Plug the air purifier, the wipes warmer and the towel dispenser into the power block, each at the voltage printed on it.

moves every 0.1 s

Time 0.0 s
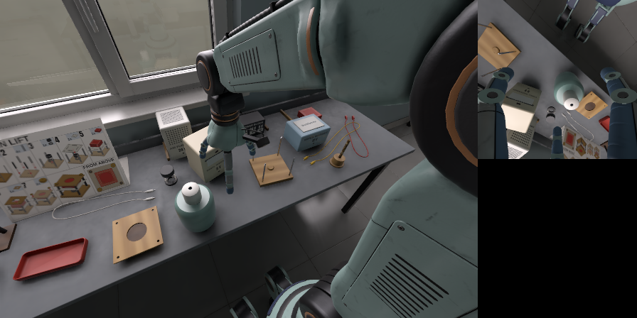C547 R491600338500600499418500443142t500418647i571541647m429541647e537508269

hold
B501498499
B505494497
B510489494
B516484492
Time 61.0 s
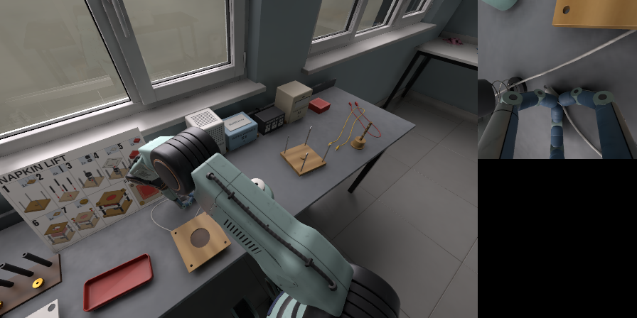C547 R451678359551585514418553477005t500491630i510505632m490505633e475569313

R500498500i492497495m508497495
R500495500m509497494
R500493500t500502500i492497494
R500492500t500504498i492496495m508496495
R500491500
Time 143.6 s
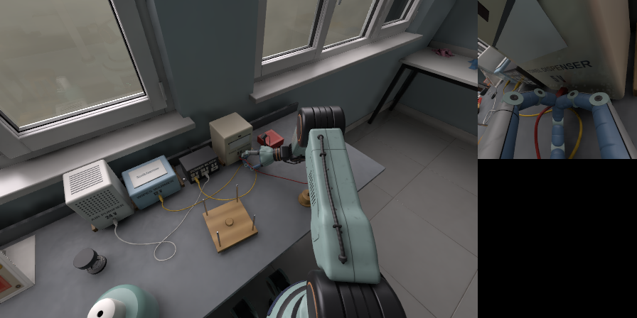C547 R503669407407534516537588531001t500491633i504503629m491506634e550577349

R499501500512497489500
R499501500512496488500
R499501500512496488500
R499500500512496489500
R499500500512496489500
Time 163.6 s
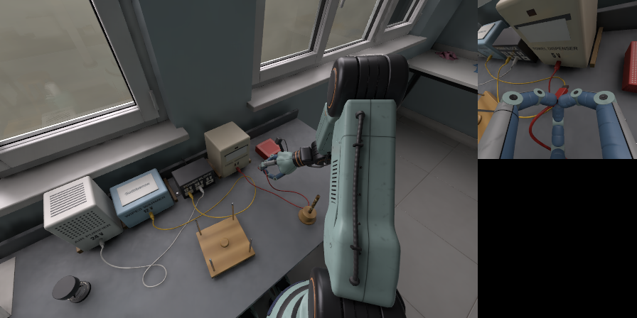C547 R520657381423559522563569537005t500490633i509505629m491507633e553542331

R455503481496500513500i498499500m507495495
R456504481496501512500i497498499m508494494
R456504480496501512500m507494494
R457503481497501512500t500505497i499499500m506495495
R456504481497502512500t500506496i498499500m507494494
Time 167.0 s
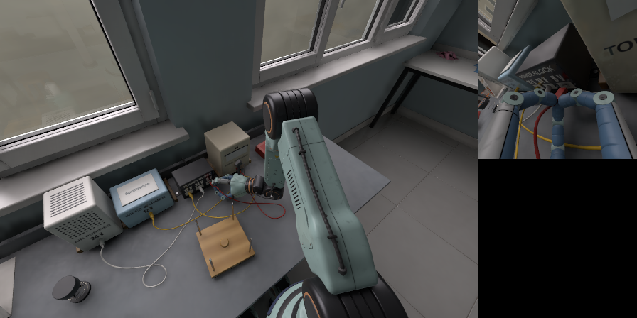C547 R473668369407529525534591523004t500490634i509505630m491507634e527563342

R497502501
hold
R499501501
R499500502
hold
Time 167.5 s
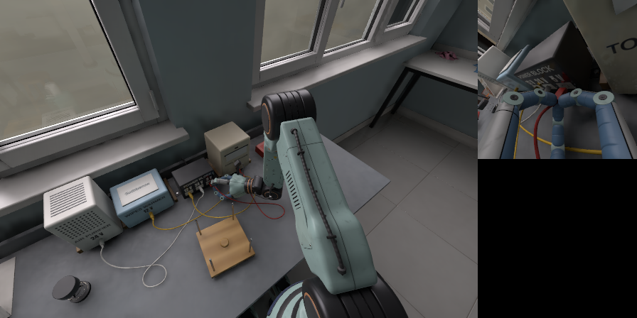C547 R472669370407529525534591523004t500490634i509505630m491507634e526564343

R499500502t500506496i498498499m508494494
R499500503i497498498m508494493
Rt500507495i496497498m509493493
hold
hold
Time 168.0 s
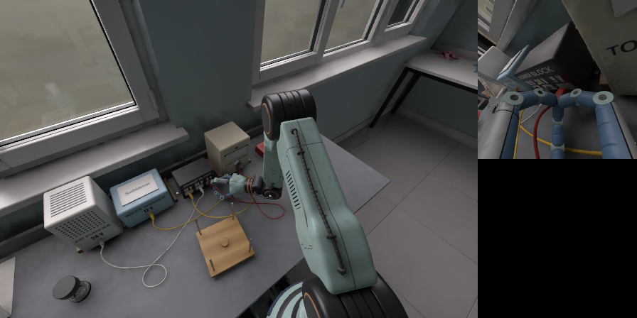C547 R472668370407529524534591523004t500490634i508505629m491506634e526564343

R498500503
R497500505501500499500
R497500505505499495500
R498501504510497491500
R498501503512496489500
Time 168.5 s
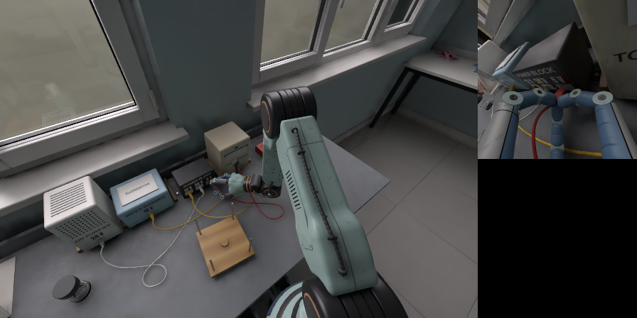C547 R471668370408532524538588528004t500490634i508505629m490505634e525561342

R498501503513496489500
R497501503512496489500
R497501503512496489500
R497501502513496488500
R498501502513496488500
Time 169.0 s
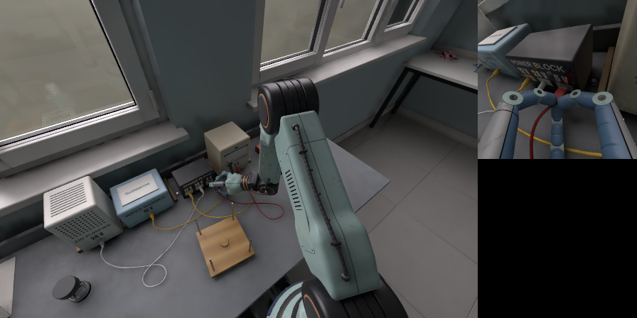C547 R471669370414544527551570550004t500490633i507505629m490505635e523555337

R498501502512495489500
R497501502512495489500
R497501502513496489500
R497500501513496489500
R497500501512496488500
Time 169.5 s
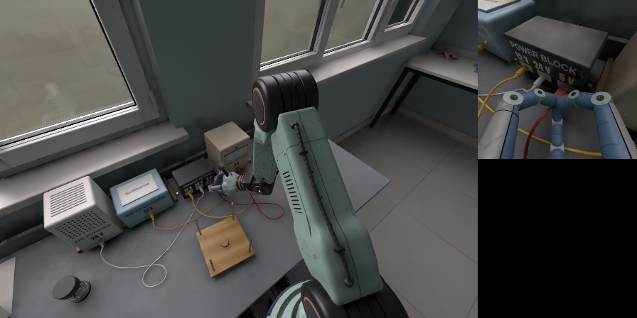C547 R471670370423555532559542569003t500491633i505504628m489506635e520549333

R497500501512496488500
R497500501513495489500
R498501501512495490500
R498500501508497493500
hold
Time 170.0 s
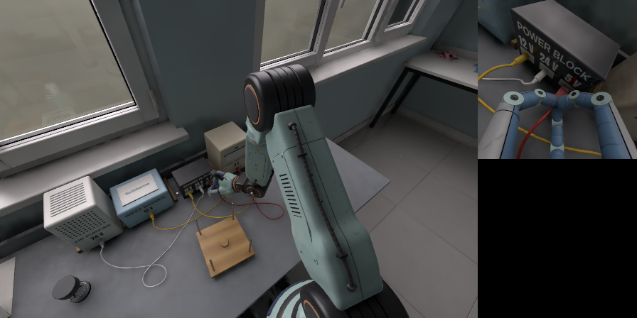C547 R471670370431561539559516579003t500491632i505504628m489506635e516546329

R498499502
hold
hold
R497500504499500503500t500509495i497497498m515492488
R496500506497500505500t500510493i495496496m517491486
R495499508497500506500
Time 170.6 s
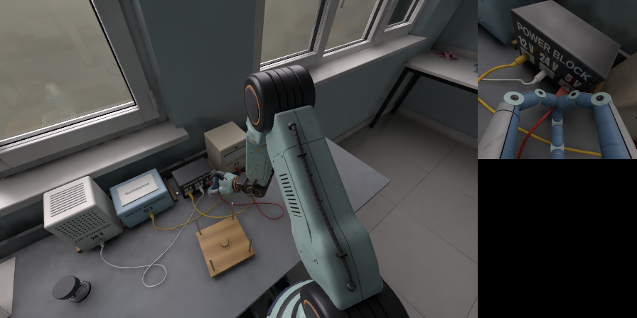C547 R471670370430560538559519579002t500492632i505504628m489506635e517547330

R494499509497500506500
R493499511497500507500t500510494
R493499512497500507500
R494500510497500506500
R494499511498500506500
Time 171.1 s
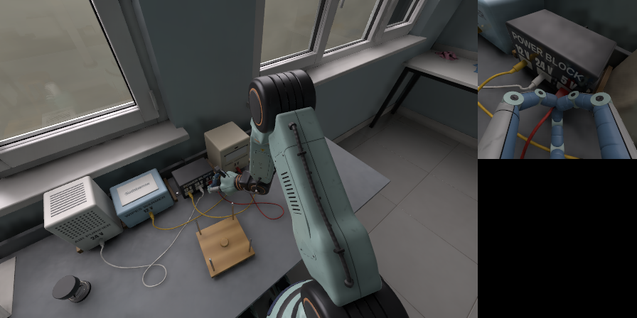C547 R470670371424555533556531577002t500492632i504504628m489506635e519550333

R493499511499500504500
hold
hold
R495499509
R496499507
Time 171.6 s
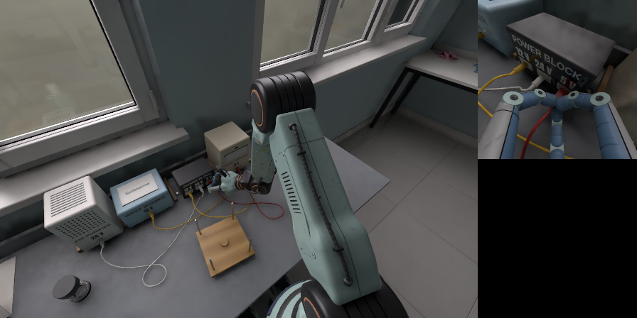C547 R469670372422554532555534576002t500491632i504504627m488506635e519551334

R497499505
R498499503
R499499502
R500499501
R500499501
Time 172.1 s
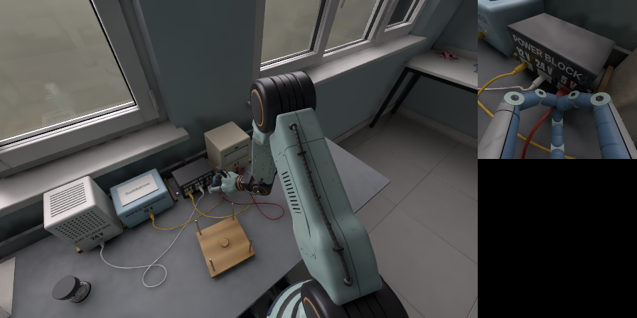C547 R470670371422553533555534576002t500492632i504504628m489507635e520551334

hold
R500499501
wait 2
Rt500508494i496496497m515491487
Rt500501497i502499500m507495492
Rt500493500i509503504m499500497
Rt500490501i511505505m495502498
Rt500492501i511506505m494503498
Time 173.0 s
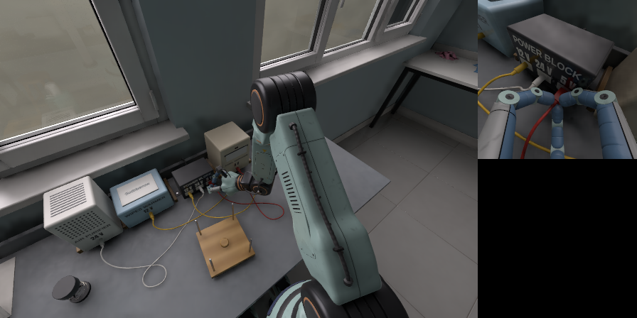C547 R470670371422553533555534576010t500486632i510505630m488507633e520551334

R500500500
Rm498501500
hold
Ri504502502
R500500500
R501499500i504503503
R501499499i504503503
R501499498i504503502
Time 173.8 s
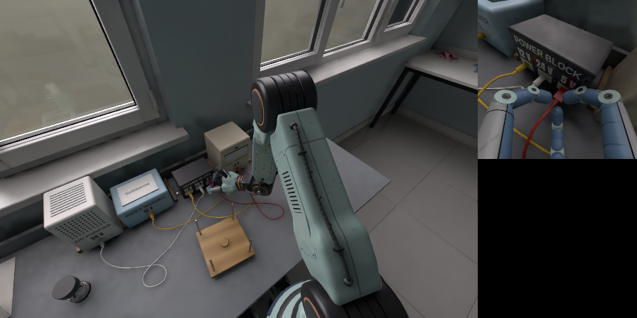C547 R470670370422553533555534576020t500482633i516509633m484509632e520550334

R501499498
R501499499
Ri499499500
Ri498498499
Ri497498499
hold
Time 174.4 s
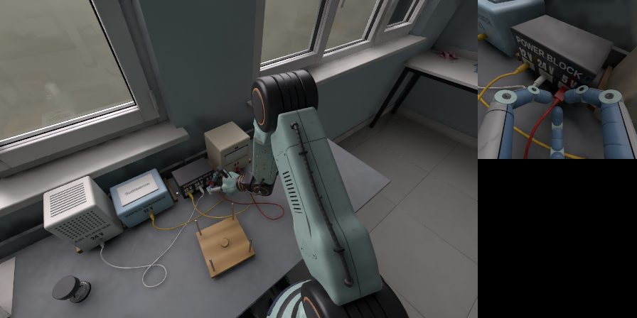C547 R471669370422553533555534576020t500482633i516509633m484509632e520550333

R503498498
R509494496
R516488493
R522483491
R526477494
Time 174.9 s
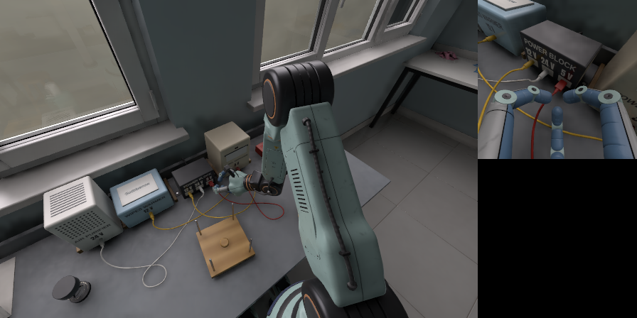C547 R479663367422553533555534576020t500482633i516509633m484509632e525545331

R527470499500499501500
R527465503
R527462506499500501500
R525462508
R524462510
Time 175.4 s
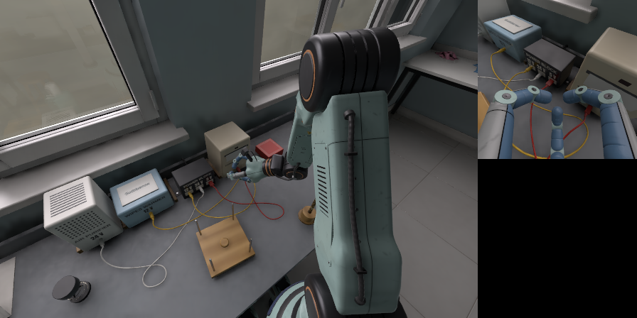C547 R494643370421552532554535576020t500482633i516509633m484509632e536530320

R522464509
R519468508
R516474507501501499500
R512480505
R508487503
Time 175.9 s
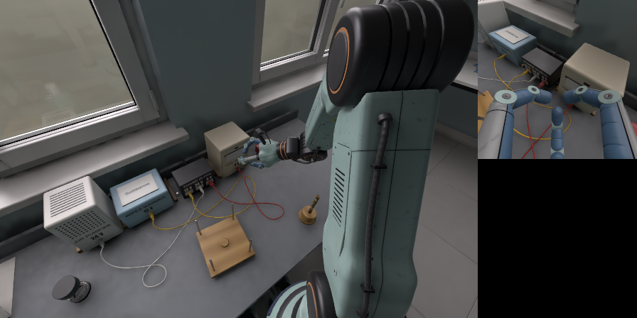C547 R503628373422553533555534576020t500482633i516509633m484509632e540521308

R503495502
R500499501
hold
hold
hold
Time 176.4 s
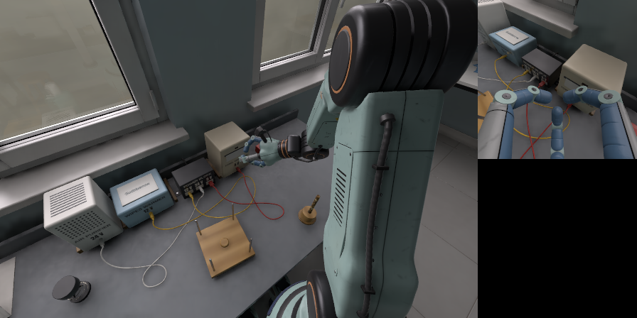C547 R503628373422553533555534576020t500482633i516509633m484509632e540521307

hold
hold
hold
hold
hold
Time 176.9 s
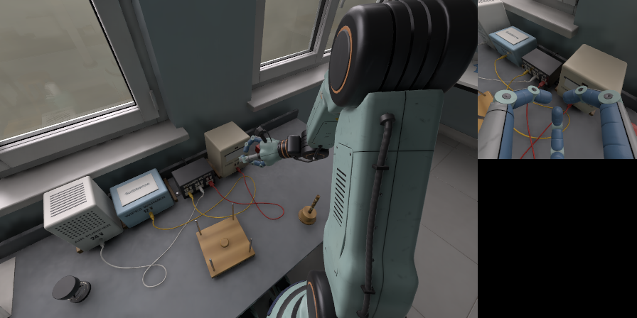C547 R503628373422553533555534576020t500482633i516509633m484509632e540521307

done
